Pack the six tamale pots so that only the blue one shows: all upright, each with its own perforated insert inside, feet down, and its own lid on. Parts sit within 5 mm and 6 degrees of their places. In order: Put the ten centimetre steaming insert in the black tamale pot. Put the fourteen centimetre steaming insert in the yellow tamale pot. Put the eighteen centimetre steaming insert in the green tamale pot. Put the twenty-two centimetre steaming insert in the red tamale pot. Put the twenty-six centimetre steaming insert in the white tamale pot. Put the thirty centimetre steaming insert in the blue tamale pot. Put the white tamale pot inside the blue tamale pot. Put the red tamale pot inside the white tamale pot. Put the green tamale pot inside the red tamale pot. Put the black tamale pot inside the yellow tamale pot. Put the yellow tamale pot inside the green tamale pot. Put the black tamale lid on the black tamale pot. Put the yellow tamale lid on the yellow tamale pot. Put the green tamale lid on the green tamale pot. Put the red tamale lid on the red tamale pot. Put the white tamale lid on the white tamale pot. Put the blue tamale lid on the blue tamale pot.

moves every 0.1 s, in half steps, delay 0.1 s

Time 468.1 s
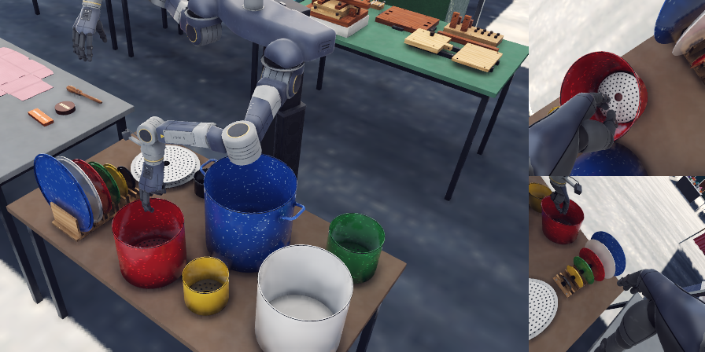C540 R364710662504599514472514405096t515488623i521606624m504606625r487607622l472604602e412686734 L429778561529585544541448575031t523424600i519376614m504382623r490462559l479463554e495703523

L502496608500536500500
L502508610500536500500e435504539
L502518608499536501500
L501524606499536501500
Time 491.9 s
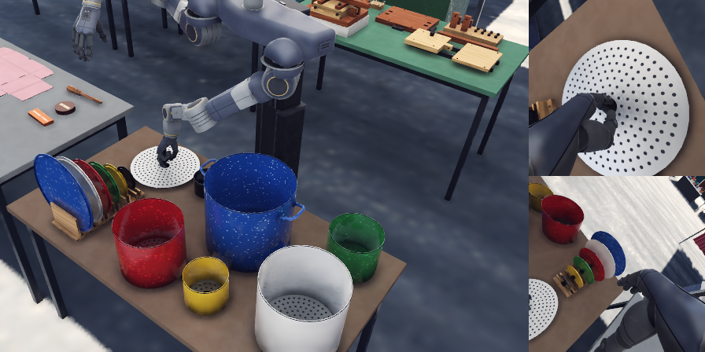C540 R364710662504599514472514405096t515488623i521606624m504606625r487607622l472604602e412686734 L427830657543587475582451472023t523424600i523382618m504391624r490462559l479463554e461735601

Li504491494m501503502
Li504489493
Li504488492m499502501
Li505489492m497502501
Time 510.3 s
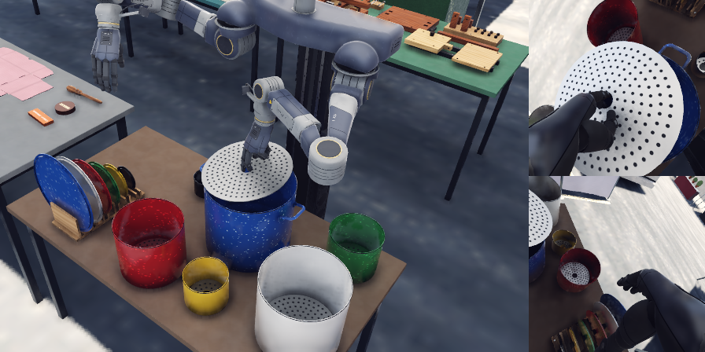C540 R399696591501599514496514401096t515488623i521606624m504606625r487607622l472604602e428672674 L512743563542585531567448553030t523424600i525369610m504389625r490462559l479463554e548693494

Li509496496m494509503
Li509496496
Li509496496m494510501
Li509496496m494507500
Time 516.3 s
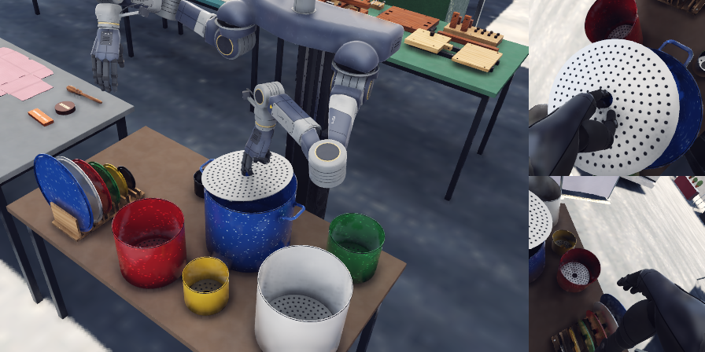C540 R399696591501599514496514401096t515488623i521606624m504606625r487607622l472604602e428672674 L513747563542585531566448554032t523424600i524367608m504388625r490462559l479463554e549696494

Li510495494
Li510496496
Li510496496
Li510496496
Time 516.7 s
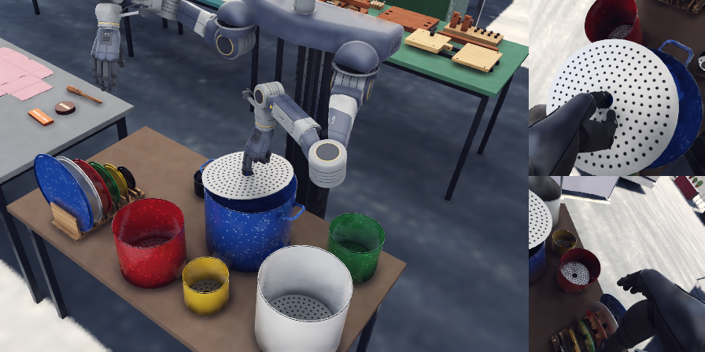C540 R399696591501599514496514401096t515488623i521606624m504606625r487607622l472604602e428672674 L513747563542585531566448554031t523424600i524369610m504389625r490462559l479463554e549696494

Li510496496
Li510496496
Li510496496
Li510496496
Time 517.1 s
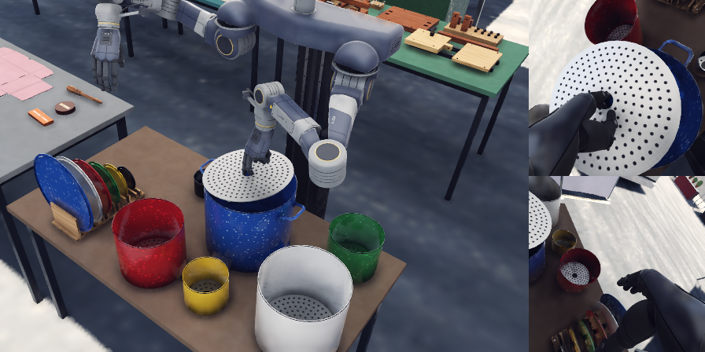C540 R399696591501599514496514401096t515488623i521606624m504606625r487607622l472604602e428672674 L513747563542585531567448554029t523424600i524370611m504390625r490462559l479463554e549696494

Li509496496
Li509496496
Li509496496
Li509495495
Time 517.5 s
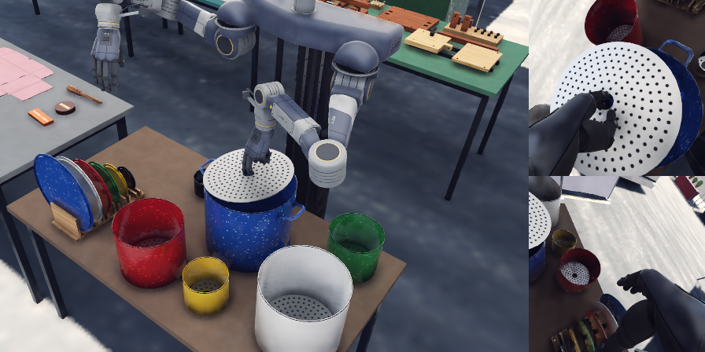C540 R399696591501599514496514401096t515488623i521606624m504606625r487607622l472604602e428672674 L513747563542585531567448554028t523424600i525372612m504391626r490462559l479463554e549696494

Li509493494
Li510490491
L504500510i506493494m497504501
L509502530i507493494
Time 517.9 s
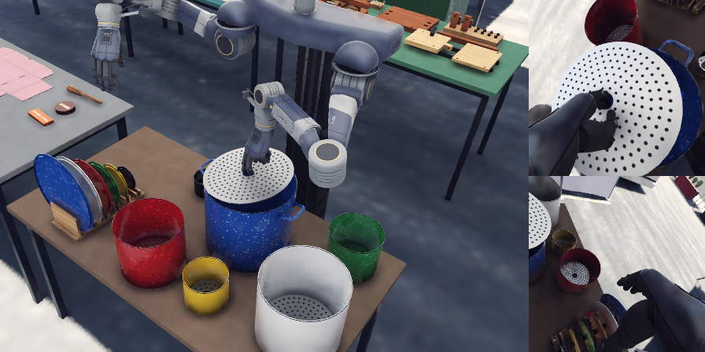C540 R399696591501599514496514401096t515488623i521606624m504606625r487607622l472604602e428672674 L513747563542585531566448554029t523424600i524371611m504390625r490462559l479463554e549696494

L513510546i507493494m496505501
L513522549
L510536537i507493494e468516519
L507550516m497504501
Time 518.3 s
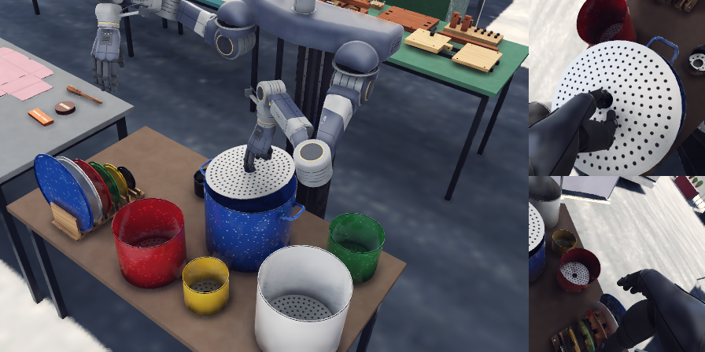C540 R399696592501599514496514401096t515488623i521606624m504606625r487607622l472604602e428672674 L515751573542585531567448553030t523424600i524370610m504389625r490462559l479463554e540699498

L504558502i507493494
L504562499i507493494
L503568500i507493494
L503580500e508522506
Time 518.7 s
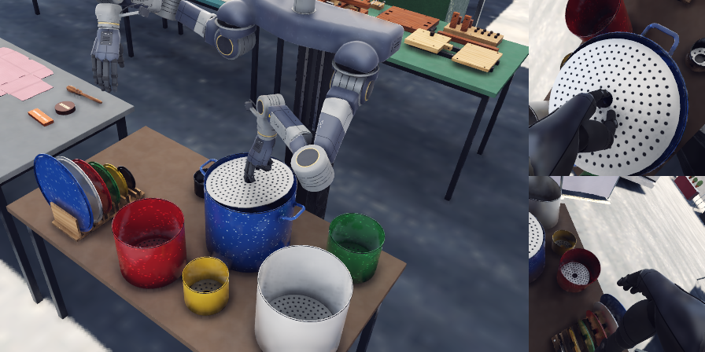C540 R399696591500599514496514401096t515488623i521606624m504606625r487607622l472604602e428672674 L515765574542585531566448553032t523424600i525367608m505387625r490462559l479463554e541704499

L503590500i507497497m497504501
L503592500
L503592500
L501592499i506497497e504532516
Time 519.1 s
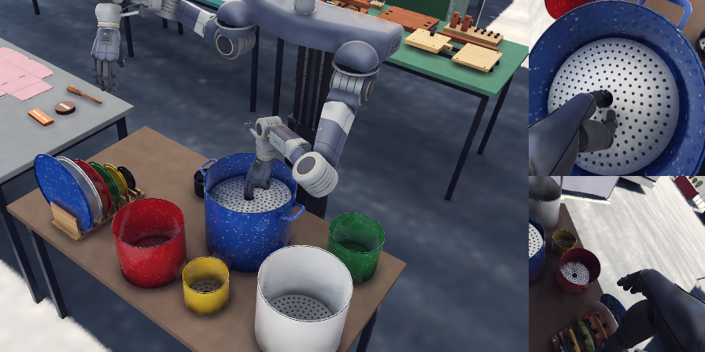C540 R399696592501599514496514401096t515488623i521606624m504606625r487607622l472604602e428672674 L515785574542585531566447553033t523424600i525367609m506386624r490462559l479463554e543711501

L501592499i505497497e499530517
L501592499i504497497e501534521
L503592500i504497497e503538524
L501592501i503497497e503538527
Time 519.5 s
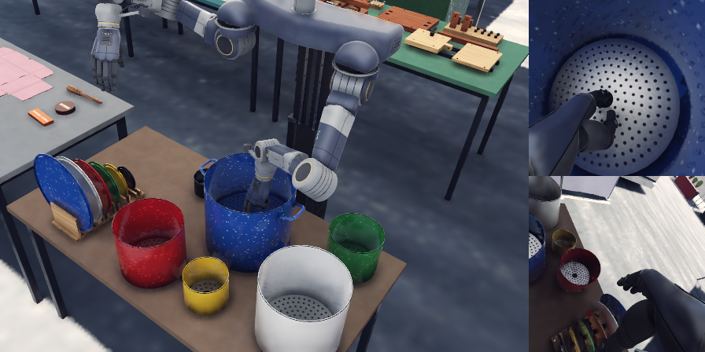C540 R399696591501599514496514401096t515488623i521606624m504606625r487607622l472604602e428672674 L515806574542585531566447553032t523424600i525368609m506386624r490462559l479463554e544718505

L501584499e501534527
L501566499
L501542499i503495495
Li504493494
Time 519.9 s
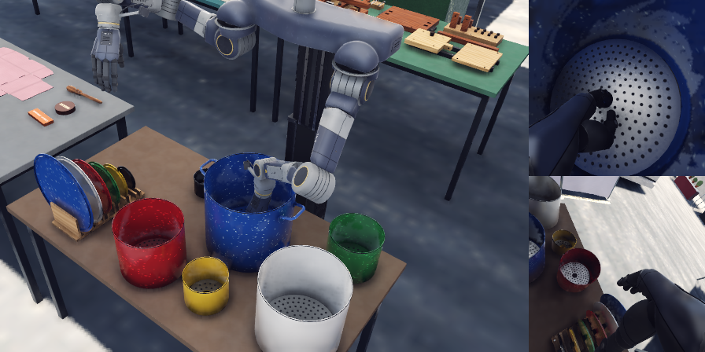C540 R399696591500599514496514401096t515488623i521606624m504606625r487607622l472604602e428672674 L515823574542585531566447553032t523424600i525368609m505387624r490462559l479463554e544726511

Li504493494
Li505493493
Li507495495
hold
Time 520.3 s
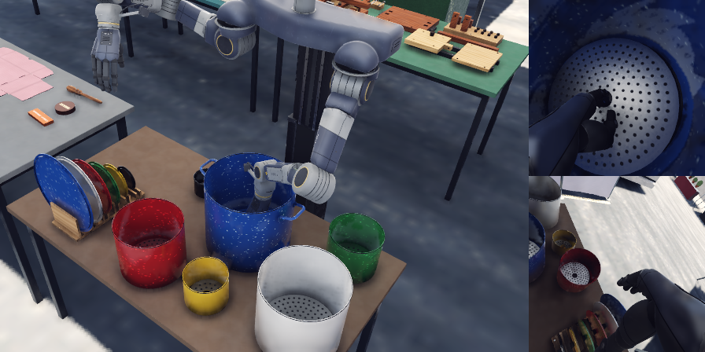C540 R399696591501599514496514401096t515488623i521606624m504606625r487607622l472604602e428672674 L515824574542585531566448553034t523424600i524366607m505386624r490462559l479463554e545727512

Li507494494
L501500501m497505501
Li507495495
Li508492492m497505502
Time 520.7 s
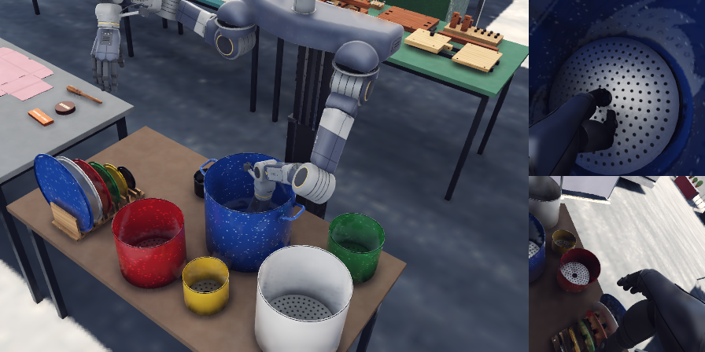C540 R399696591501599514496514401096t515488623i521606624m504606625r487607622l472604602e428672674 L515824574542585531566448554034t523424600i524365606m506385624r490462559l479463554e545727512

L500508500i509492491
L497518500i509495494
L496514498i509497496
hold
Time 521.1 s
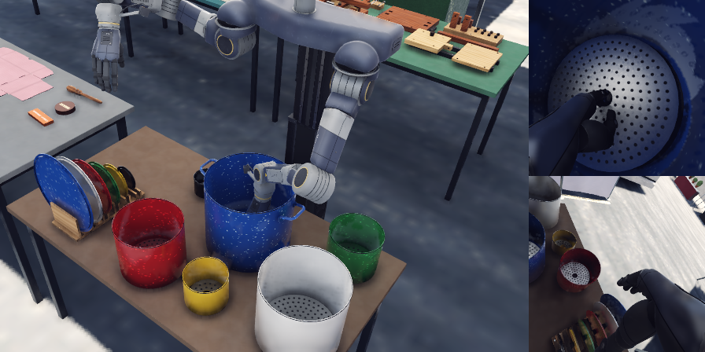C540 R399696591500599514496514401096t515488623i521606624m504606625r487607622l472604602e428672674 L515827574542585531566448554035t523424600i525365606m507384624r490462559l479463554e545728513

Li509496496
Li508496496
hold
Li504501501m495502501
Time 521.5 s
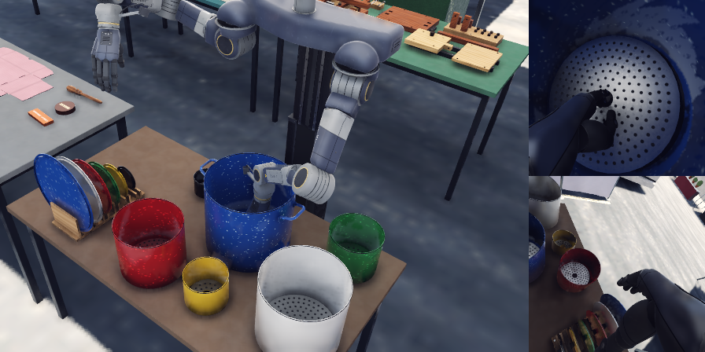C540 R399696591501599514496514401096t515488623i521606624m504606625r487607622l472604602e428672674 L515827574542585531566448554034t523424600i525366607m507385625r490462559l479463554e545729513

Li501512509m495496500
Li501511508m495493498
Lm497489496
Li501504502m502488494
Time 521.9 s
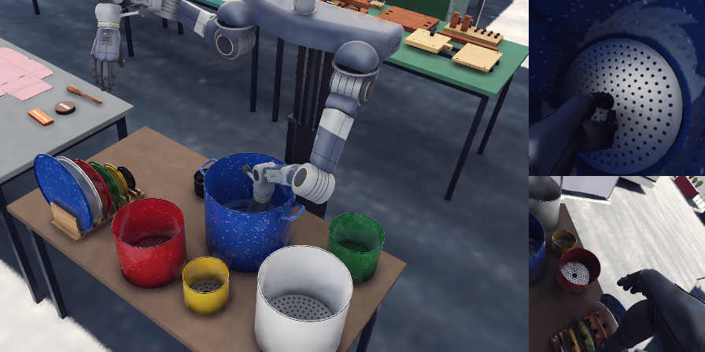C540 R399696591501599514496514401096t515488623i521606624m504606625r487607622l472604602e428672674 L514827574542585531566448554031t523424600i525377616m503380623r490462559l479463554e545729513

Lm507491495
Lm509498498
Lm504506502
L501500501m499508504
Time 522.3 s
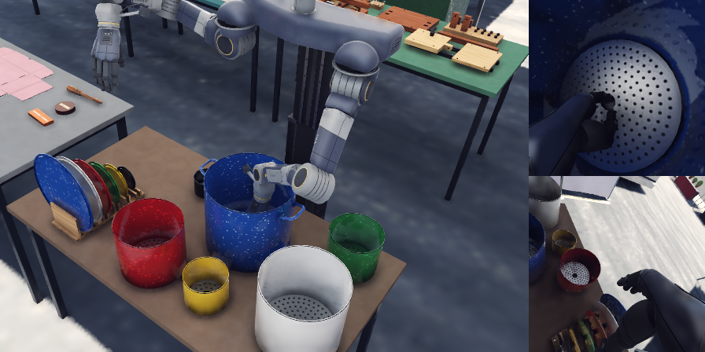C540 R399696591500599514496514401096t515488623i521606624m504606625r487607622l472604602e428672674 L514827574541586531567448554034t523424600i526380617m510371619r490462559l479463554e545729513

Lm497506503
Lm497503502
hold
hold
Rt516507501m500499500l498505497
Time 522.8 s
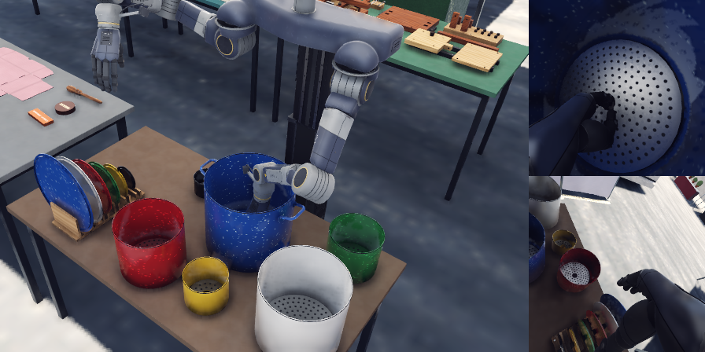C540 R399696591501599514496514401096t515488623i521606624m504606625r487607622l472604602e428672674 L514827574541586531567448554030t523424600i526380617m507378623r490462559l479463554e545729513

Rt517513502
Rt515529503
Rt508531501
Rt506534497
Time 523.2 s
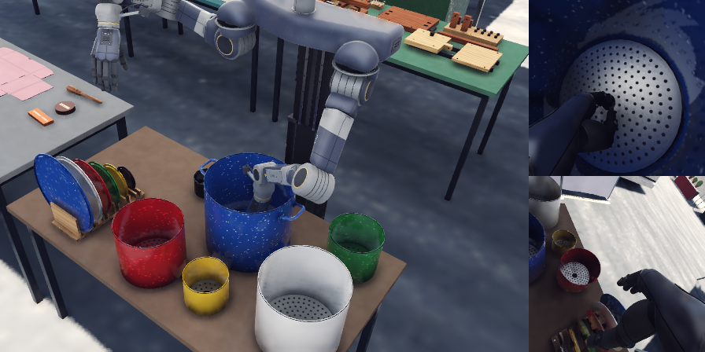C540 R399696591501599514496514401088t531502626i521606624m504606625r487607622l470609599e428672674 L514827574542586531567448554030t523424600i526380617m507379623r490462559l479463554e545729513

Rt505534492
Rt504532489
Rt502530485 Lm499500500
Rt500528481 Lm498500500
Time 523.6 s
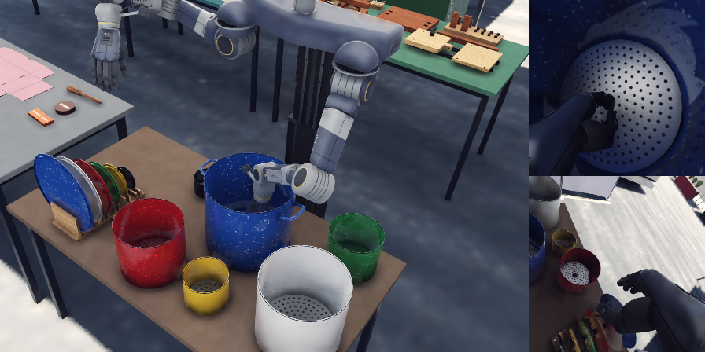C540 R399696591501599514496514401045t538545620i521606624m504606625r487607622l470609599e428672674 L514827574542586531567448554030t523424600i526380617m507379623r490462559l479463554e545729513

Rt498525479
Rt497519479
Rt499511484
Rt506505488
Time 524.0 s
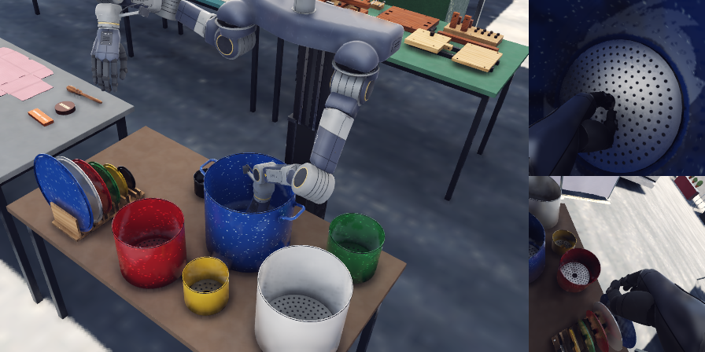C540 R399696591501599514496514401012t539579595i521606624m504606625r487607622l470609599e428672674 L514827574542586531567448554030t523424600i526380617m505379623r490462559l479463554e545729513

Rt508503492
R506498500t508502493
R507496502t506502495
Rt505502495
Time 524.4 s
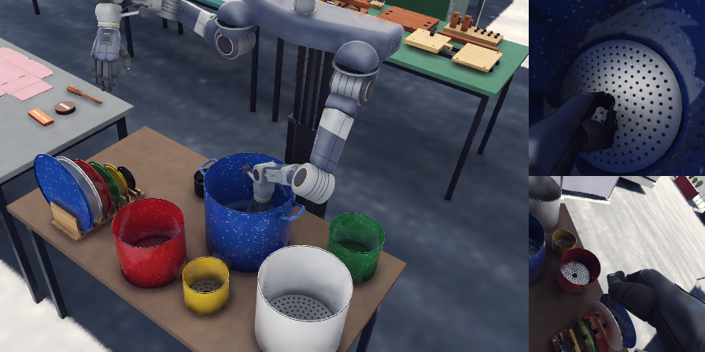C540 R399696591501599514496514401006t546585582i521606624m504606625r487607622l470607600e428672674 L514827574542586531567448554030t523424600i526380617m505379623r490462559l479463554e545729513

Rl500502499
hold
hold
L504494499
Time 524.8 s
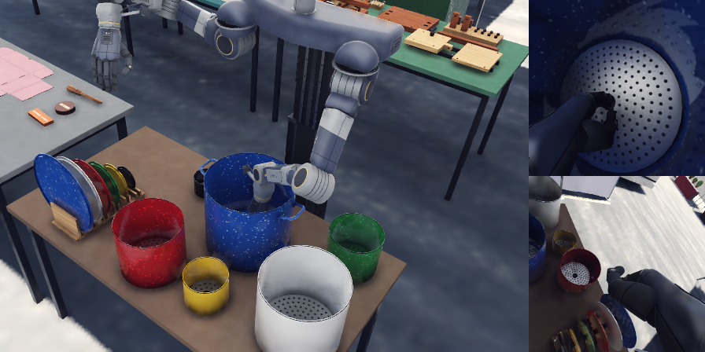C540 R400696592500599514496514401004t551587577i521606624m504606625r487607622l470609599e428672674 L514827574542586531567448554030t523424600i526380617m505379623r490462559l479463554e545729513

L504488499
L504482499
R506498497 L503474500
R512500483501498501500 L503458500e493480484
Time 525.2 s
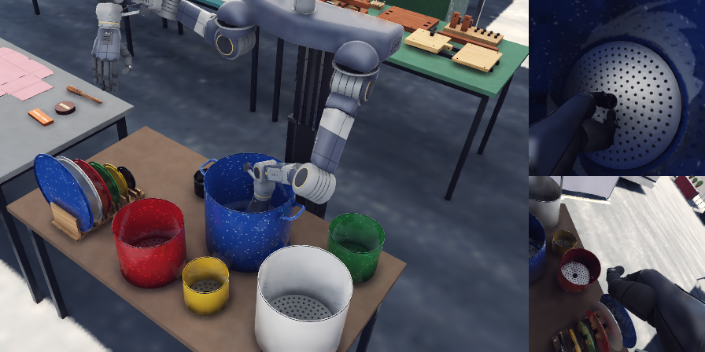C540 R400696592501599514496514401004t551586577i521606624m504606625r487607622l470609599e428672674 L515824573541586531567448554030t523424600i526380617m505379623r490462559l479463554e545728512

R520504465503496500500 L503442500e492472480
R529512443506496500500 L503420500e495464474
R538520426508494500500 L503400500e497460473
R547526421508494500500t499500500 L503392500e497458473
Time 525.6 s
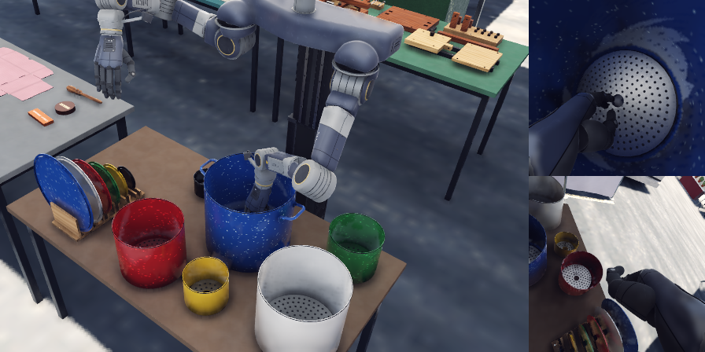C540 R404698582500598517499517402004t551586577i521606624m504606625r487607622l470609599e425670669 L515809574541586531567449554030t523424600i526380617m505379623r490462559l479463554e544722508

R549528421507494502500 L503390500e495456474
R551528422507492502500 L500390494500504500500e495452474
R555530424508492500500 L499392484501508499500e501444472
R556532425508492500500t500500499e472508417 L498398466500514497500e514434465
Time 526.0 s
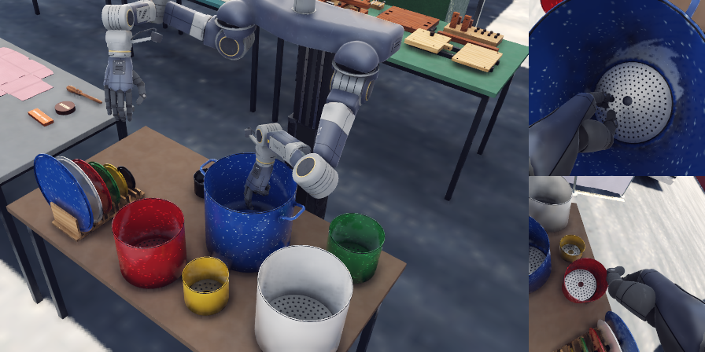C540 R414705565499597524505524403004t550586577i521606624m504606625r487607622l470609599e418667655 L514785572541586530568449553030t523424600i526380617m505379623r490462559l479463554e544712502

R559532426507492502500e475524411 L495406447500522497500e527424461
R562534428508492500500t499500499e482516410 L494416432502528496500e545420460
R565534431508492500500e489504412 L496426422502532496500e561422462
R569532436507494502500e496500414 L499438414503536497500e572426471
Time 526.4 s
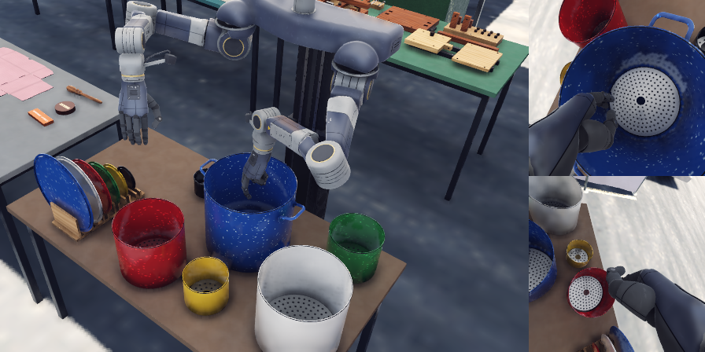C540 R426713549497595531510531406004t550586576i521606624m504606625r487607622l470609599e412669636 L513765559548585522575447540030t523424600i526380617m505379623r490462559l479463554e549696494

R570534437507494502500e502502411 L503448410503538497500
R571534442507492499500t499500499e507506408 L506456407502538496500
R573534443507492499500e513508408 L509462407502538496500
R574534447508492500500e519506411 L512468407502538496500
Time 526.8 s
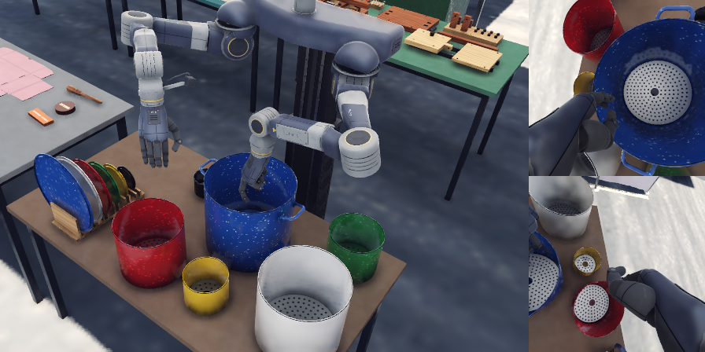C540 R441720536495593537515537408004t549587575i521606624m504606625r487607622l470609599e413669616 L514754539555583509582445517030t523424600i526380617m505379623r490462559l479463554e565682489

R577536450508492500500t502500502e526508410 L514474407502538496500
R578536452507492502500e531510413 L519478409502540496500
R579534456507492502500t502500502e535514418 L524482409500540497500
R582534459507492499500e542518417 L527486409500538497500
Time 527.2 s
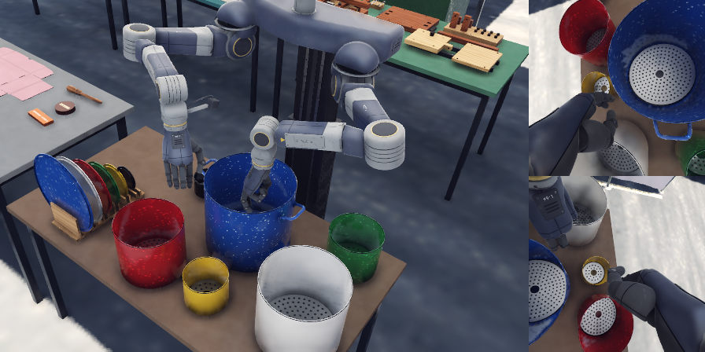C540 R458728524492590542521543412004t550587577i521606624m504606625r487607622l470609599e418671597 L517749517557582494581442493030t523424600i526380617m505379623r490462559l479463554e579676489

R582536462507494499500e548518420 L530488409502538496500
R583536466508494500500e551516428 L533492409502540496500
R583534469507492502500 L536494409500540497500
R584536470506492500500 L540496411500540497500
